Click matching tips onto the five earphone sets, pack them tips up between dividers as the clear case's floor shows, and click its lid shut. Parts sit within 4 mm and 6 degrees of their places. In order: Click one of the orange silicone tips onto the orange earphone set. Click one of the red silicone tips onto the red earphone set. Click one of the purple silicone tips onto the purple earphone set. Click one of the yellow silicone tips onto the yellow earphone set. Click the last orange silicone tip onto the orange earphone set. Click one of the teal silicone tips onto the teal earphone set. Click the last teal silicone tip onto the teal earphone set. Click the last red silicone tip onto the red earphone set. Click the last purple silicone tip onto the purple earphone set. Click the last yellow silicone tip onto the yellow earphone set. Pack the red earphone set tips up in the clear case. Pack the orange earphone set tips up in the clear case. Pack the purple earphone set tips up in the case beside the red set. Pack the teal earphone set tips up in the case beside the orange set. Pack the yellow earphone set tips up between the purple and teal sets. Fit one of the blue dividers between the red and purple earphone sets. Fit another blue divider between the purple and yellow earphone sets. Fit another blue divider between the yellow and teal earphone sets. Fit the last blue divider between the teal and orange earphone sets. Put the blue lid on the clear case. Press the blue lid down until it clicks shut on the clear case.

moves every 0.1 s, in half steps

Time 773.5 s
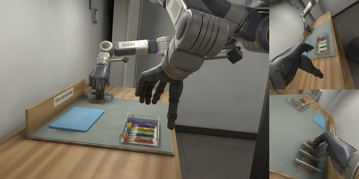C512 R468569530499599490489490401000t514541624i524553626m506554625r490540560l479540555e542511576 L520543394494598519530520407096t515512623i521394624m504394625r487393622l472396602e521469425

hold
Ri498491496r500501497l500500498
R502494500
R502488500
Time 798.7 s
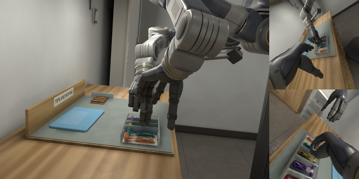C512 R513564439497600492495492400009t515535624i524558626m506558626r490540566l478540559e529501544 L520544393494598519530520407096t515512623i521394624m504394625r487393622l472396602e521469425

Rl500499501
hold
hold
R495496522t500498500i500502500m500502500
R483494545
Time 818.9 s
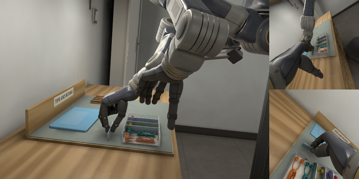C512 R488570433490600500401490507000t515540624i524553626m506553626r490542556l478541551e535495504 L520544394494598519530520407096t515512623i521394624m504394625r487393622l472396602e521469425

R503478503
R501468504
R502464502
R502470502
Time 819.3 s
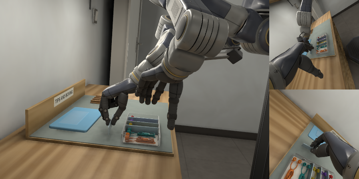C512 R488564433490600501401490507000t515540624i524553626m506553626r490542556l478541551e535493505 L520544394494598519530520407096t515512623i521394624m504394625r487393622l472396602e521469425

R502478502t502516494m499490495r500501499
hold
hold
R502498502
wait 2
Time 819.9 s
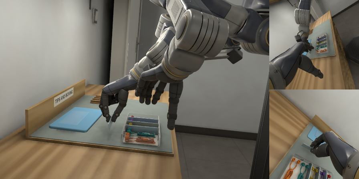C512 R488562433490600501401490507000t515540624i524553626m506553626r490543556l478541551e534491506 L520544394494598519530520407096t515512623i521394624m504394625r487393622l472396602e521469425

R518494496502490500500e500490500
R533490493506476499500e497480507
R541488491511458495500
R541490491515446495500
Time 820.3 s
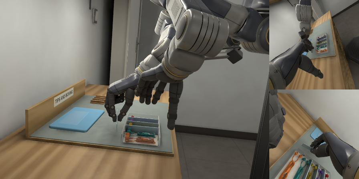C512 R493561432492600504401492489000t515540624i524553626m506553626r490543556l478541551e534488508 L520544393494598519530520407096t515512623i521394624m504394625r487393622l472396602e521469425

R533494491517440492500
R523498493518438490500e493492524
R519498494516438488500
R521498495516438488500
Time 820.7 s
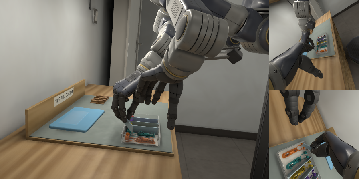C512 R499560430494599514417503445000t515540624i524553626m506553626r490543556l478541551e532486513 L520544394494598519530520407096t515512623i521394624m504394625r487393622l472396602e521469425

R521498495515436486500
R520498496515438484500
R520500496515440484500e501520494
R523502495515440484500
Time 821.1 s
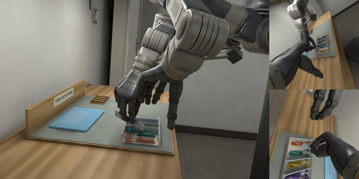C512 R503560429497597524451520415000t515540624i524553626m506553626r490543556l478541551e531490515 L519544394494598519530520407096t515512623i521394624m504394625r487393622l472396602e521470425

R533504491513448485500
R541508491509458486500
R536510494506472490500
R526510496503484495500
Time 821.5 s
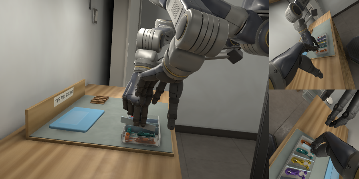C512 R510562427498595531483530406000t515540624i524553626m506553626r490543556l478541551e532495511 L520544393494598519530520407096t515512623i521394624m504394625r487393622l472396602e521470425

R514506499502492498500
hold
hold
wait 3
R504506501500498500500
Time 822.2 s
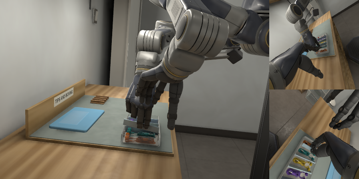C512 R512563427498595531487531406000t515540624i524553626m506553626r490543556l478541551e533496510 L520544394494598519530520407096t515512623i521394624m504394625r487393622l472396602e521470425

R506512501
R508510500500498500500
hold
R506500501
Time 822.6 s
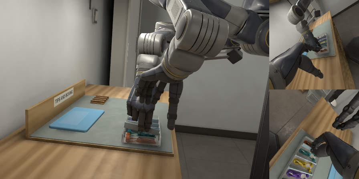C512 R513565426498595531488531406000t515540624i524553626m506553626r490543556l478541551e533497510 L520544394494598519530520407096t515512623i521394624m504394625r487393622l472396602e521470425

R506500501
R504502501499500494500
R500504502498500490500
R498504502
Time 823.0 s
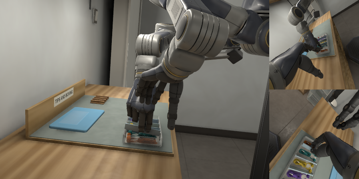C512 R513566426502595531489531405000t515540624i524553626m506553626r490543556l478541551e533499510 L520544394494598519530520407096t515512623i521394624m504394625r487393622l472396602e521470425

R500502502502500498500
hold
R502500500
R500500500498500500500
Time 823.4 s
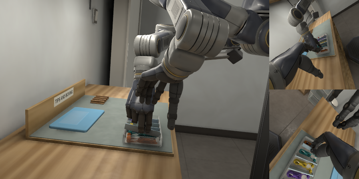C512 R513566426503595531490532406000t515540624i524553626m506552626r490543556l478541551e533499509 L520544394494598519530520407096t515512623i521394624m504394625r487393622l472396602e521470425

R500500502494500501500t501515494m500491494
R501498506484500501500
R503496512474500502500
R503496516467500501500e482514578
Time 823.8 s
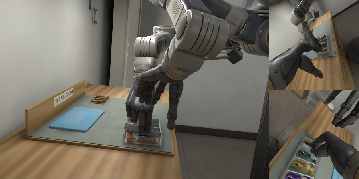C512 R513566426502598521489521403000t515540624i523553626m507552625r490543556l478541551e531501517 L520544393494598519530520407096t515512623i521394624m504394625r487393622l472396602e521470425

R503496516464500502500e486522577 Le502496498
R503498516464500502500
R503500514468500503500
R504500507480500502500
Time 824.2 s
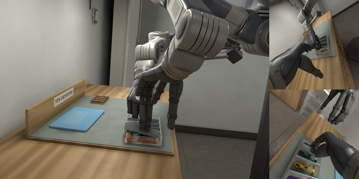C512 R513566428500600494490494401000t515540624i523553626m507552625r490543556l478541551e529507533 L520544394494598519530520407096t515512623i521394624m504394625r487393622l472396602e521469425

hold
hold
hold
hold
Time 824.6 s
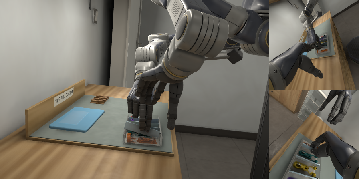C512 R513566428499600491490491401000t515540624i523553626m507552625r490543556l478541551e529508535 L520544393494598519530520407096t515512623i521394624m504394625r487393622l472396602e521469425

hold
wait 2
R500502502
R501506504498500500500
R503510503
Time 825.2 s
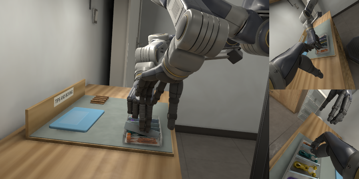C512 R513567429499600491490491401000t515540624i523553626m507552625r490543556l478541551e529509535 L520544393494598519530520407096t515512623i521394624m504394625r487393622l472396602e521469425

R503510503498500498500
R503510503i498490496m499492497
R503510503500500500500
R502498502
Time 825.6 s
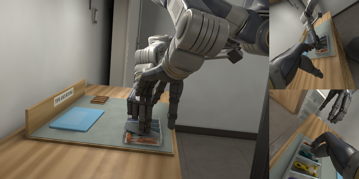C512 R513568429500599489489489401000t515540624i524552626m506552625r490543556l478541551e530510535 L520543394494598519530520407096t515512623i521394624m504394625r487393622l472396602e521469425

hold
hold
hold
hold
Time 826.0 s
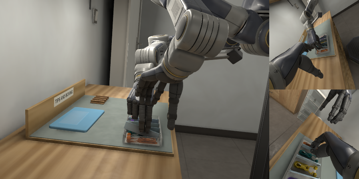C512 R513567429500599490489490401000t515539624i524552626m506552625r490543556l478541551e529510535 L520544394494598519530520407096t515512623i521394624m504394625r487393622l472396602e521469425

hold
R502490502
R502482502
R502476502
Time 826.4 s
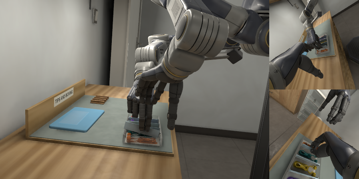C512 R513566429500600490490490401000t515539624i524552626m506552626r490543556l478541551e529509536 L520544394494598519530520407096t515512623i521394624m504394625r487393622l472396602e521469425

R505474503t502517494i498491496m499492495
R503476503
R502482502
R502490502
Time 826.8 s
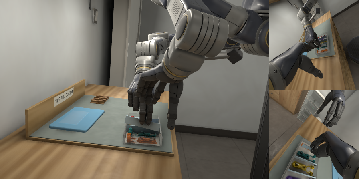C512 R513561429500600490489490401000t515539624i525552625m506553625r490543556l478541551e529507536 L520544394494598519530520407096t515512623i521394624m504394625r487393622l472396602e521469425

hold
hold
R497498503500510500500
R488498503500524500500e497480497
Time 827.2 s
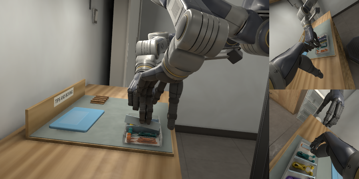C512 R513561429500600490487490401000t515539624i525552625m506553625r490543556l478541551e529506536 L520544394494598519530520407096t515512623i521394624m504394625r487393622l472396602e521469425

R480500504502540500500e495462495
R475500506504552499500
R471500506504560499500
R468498505502562500500
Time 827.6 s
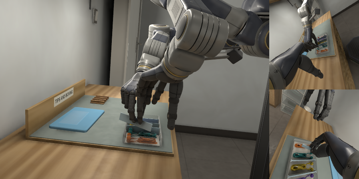C512 R507561430497600493452493413000t515539624i525552625m506553625r490543556l478541551e528498534 L520543393494598519530520407096t515512623i521394624m504394625r487393622l472396602e522469425

R469500507502564500500
R469500507500564500500
R466502505500564500500e504492452
R466502505500564500500
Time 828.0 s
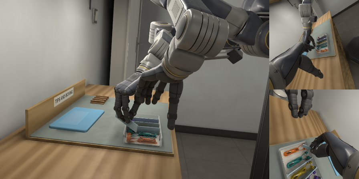C512 R499562431495600496417493445000t515539624i525552625m506553625r490543556l478541551e529496526 L520543394494598519530520407096t515512623i521394624m504394625r487393622l472396602e522469425

R468500505500564502500
R469502507501562504500
R469500507501560504500e518502435
R473504506498558502500t503517494
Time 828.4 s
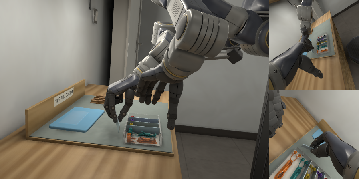C512 R491562432492600499401492489000t515539624i525552625m506553625r490543556l478541551e532497513 L520543394494598519530520407096t515512623i521394624m504394625r487393622l472396602e521469425

R481520506499544504500
R487536505501528504500
R493534504500514502500
R500528502
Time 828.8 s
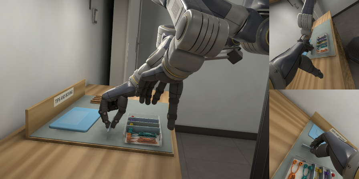C512 R487568433490599501401490513000t515539624i525552625m506553625r490543556l478541551e535502504 L519544393494598519530520407096t515512623i521394624m504394625r487393622l472396602e521469425

R502514502
R502504502
hold
hold
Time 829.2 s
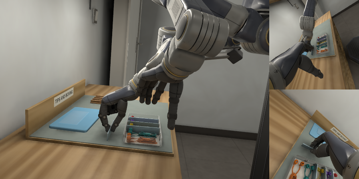C512 R487570433489599501401489513000t515539625i525552625m506553625r490543556l478541551e536503504 L520544394494598519530520407096t515512623i521394624m504394625r487393622l472396602e521469425

hold
hold
hold
R502502502
hold
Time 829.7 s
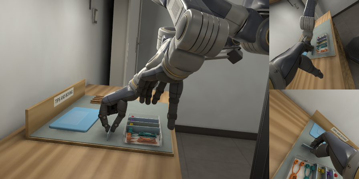C512 R487570433490599501401490513000t515539625i525551625m506553625r490543556l478541551e536503504 L520544394494598519530520407096t515512623i521394624m504394625r487393622l472396602e521469425

R502502502
hold
R502502502
hold
R502502502
hold
R502504502
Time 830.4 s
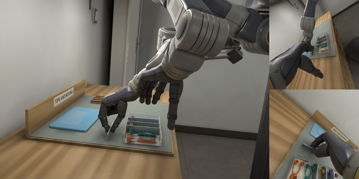C512 R487570433489599501401489513000t515539625i525551625m506553625r490543556l478541551e536503504 L520544394494598519530520407096t515512623i521394624m504394625r487393622l472396602e521469425

hold
hold
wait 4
R503492503
R503478503t504518494
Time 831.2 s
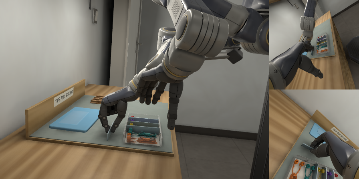C512 R487570433490599501401490513000t515539625i525551625m506553625r490543556l478541551e536503504 L520544394494598519530520407096t515512623i521394624m504394625r487393622l472396602e521469425

R502468502
R502464502
R502468502
R500478502
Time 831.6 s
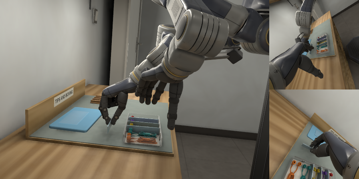C512 R487563433490599501401490513000t516540625i525552625m506553625r490543556l478541551e535500505 L520544394494598519530520407096t515512623i521394624m504394625r487393622l472396602e521469425

hold
R502496502
hold
hold
hold
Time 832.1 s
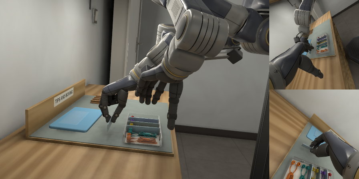C512 R487562433490599501401490513000t516540625i525552625m506553625r490543556l478541551e535500505 L520544394494598519530520407096t515512623i521394624m504394625r487393622l472396602e521469425

R516494497504490499500
R529490494508480498500
R539488491511466495500
R543490491515452495500
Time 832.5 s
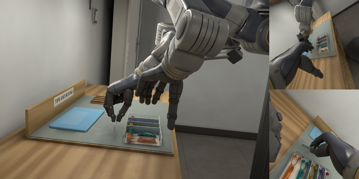C512 R493561432491599505400491498000t516540625i525552625m506553625r490543556l478541551e534498507 L520544393494598519530520407096t515512623i521394624m504394625r487393622l472396602e521469425

R535494492517446492500e490484521
R523498495518444490500
R518498496518444490500
R519498494518444488500t503518493i496490496m500492497
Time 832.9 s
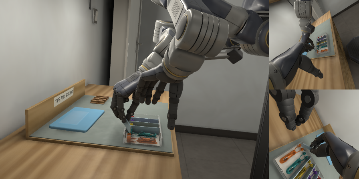C512 R498560430493598516410501456000t516540625i525552625m506553625r490543556l478541551e532496512 L520543394494598519530520407096t515512623i521394624m504394625r487393622l472396602e521469425

R519498494517444486500
R518498496517444484500e497500503
R518500496517446484500e501502496
R518500496517446482500e504512489
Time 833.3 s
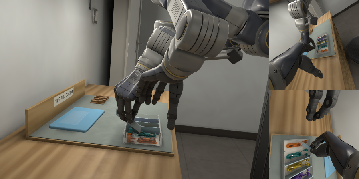C512 R502560429496596527436518425000t516540625i523553626m507553626r490543556l478541551e532496513 L520543394494598519530520407096t515512623i521394624m504394625r487393622l472396602e522469425

R521500495514446480500e505514485
R527504494514450480500e509512477
R535504492513458483500
R539506491509466486500
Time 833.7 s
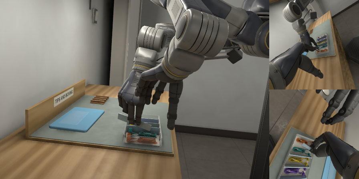C512 R508561428498593536471534410000t516540625i523553626m507553626r490543556l478541551e533499508 L519543393494598519530520407096t515512623i521394624m504394625r487393622l472396602e522469425

R532512495506478490500
R522510497503488495500
R510504500502494498500
hold
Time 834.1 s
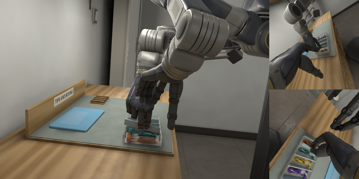C512 R512563427498592539484538409000t516540625i523553626m507553626r490543556l478541551e535501506 L520544394494598519530520407096t515512623i521394624m504394625r487393622l472396602e522469425

hold
hold
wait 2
R508498500500492500500t502518493i498490496m498492495
R512498499500486500500
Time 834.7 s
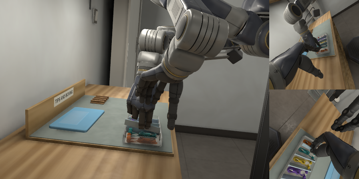C512 R513563426497592539488538408000t516540625i523553626m506553626r490543556l478541551e535501505 L520544394494598519530520407096t515512623i521394624m504394625r487393622l472396602e522469425

R510506500500490500500
R504512501
R502508502
R504502501
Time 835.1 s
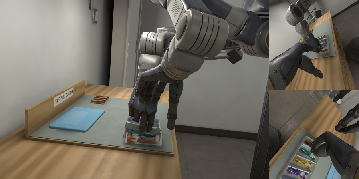C512 R514565426496592539490538408000t515540625i524553626m505553625r490543556l478541551e535502505 L520544394494598519530520407096t515512623i521394624m504394625r487393622l472396602e522469425

R506500501
R507500503
R504502501499500496500
R500504502498500490500
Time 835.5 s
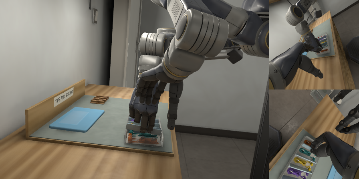C512 R514565426498592539491538408000t515540625i524552626m505553625r490543556l478541551e535503505 L520544394494598519530520407096t515512623i521394624m504394625r487393622l472396602e522469425

R498504502
hold
R502502500500500500500
hold
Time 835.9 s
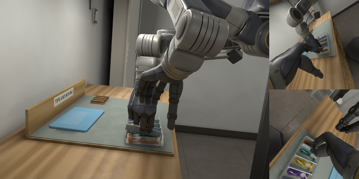C512 R514566426500592538492538408000t515540625i524553626m505553625r490543556l478541551e535504505 L520544394494598519530520407096t515512623i521394624m504394625r487393622l472396602e522469425

R502500500
R502500500496500501500
R501498506486500501500t502518493m500493497
R501496512474500502500e477510564
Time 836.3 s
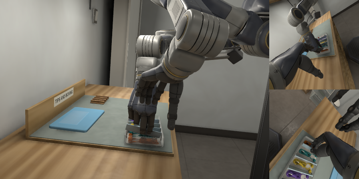C512 R514566426500595532492531405000t515540625i524553626m505553625r490543556l478541551e534505507 L520544393494598519530520407096t515512623i521394624m504394625r487393622l472396602e522469425

R501494516466500501500
R503496516464500502500
R503500516464500502500
R503500514467500501500
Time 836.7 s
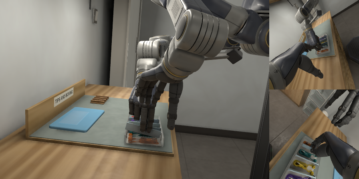C512 R514566428498600505492505400000t515540625i524553626m506553625r490543556l478541551e530510526 L520544394494598519530520407096t515512623i521394624m504394625r487393622l472396602e521469425

R502500508482500500500
hold
R502498502
R502498502500500500500
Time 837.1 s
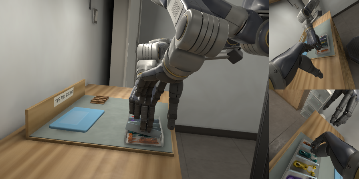C512 R514566428498600500492500400000t515540625i524553626m506553625r490543556l478541551e530514530 L520544393494598519530520407096t515512623i521394624m504394625r487393622l472396602e521469425

hold
hold
hold
R502500502
hold
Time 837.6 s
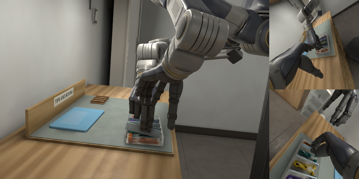C512 R514566428498600500492500400000t515540625i524553626m506553625r490543556l478541551e530514530 L520544394494598519530520407096t515512623i521394624m504394625r487393622l472396602e521469425

hold
R503502503
R503506503498500500500
R503510503
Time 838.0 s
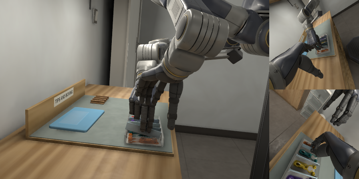C512 R514567428498600499492499400000t515540625i524553626m506553625r490543556l478541551e531514531 L520544394494598519530520407096t515512623i521394624m504394625r487393622l472396602e521469425

R503512503498500498500
R502512502498500498500
R502498502500500500500
hold
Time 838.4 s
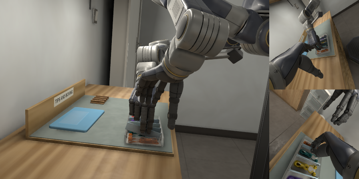C512 R514567428498600498492498400000t515540625i524553626m506553626r490543556l478541551e531515531 L520543394494598519530520407096t515512623i521394624m504394625r487393622l472396602e521469425

R502500500
hold
hold
hold
